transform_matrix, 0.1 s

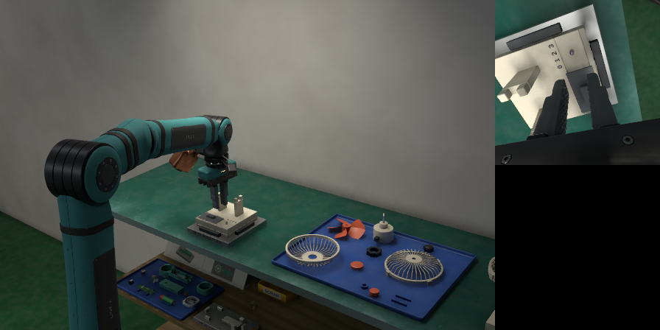R 595 277 114, 0 0 -100, -100 -10 0, 22. Camera -290 -1006 863, 57 73 -38, 78 -63 -5
matrix: 0.095 -0.995 0.000 0.595 -0.995 -0.095 0.001 0.277 -0.001 0.000 -1.000 0.114; gripper: 0.022

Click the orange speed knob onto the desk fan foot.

matrix: -0.070 -0.998 0.001 0.609 -0.998 0.070 0.000 0.203 0.000 -0.001 -1.000 0.125; gripper: 0.040
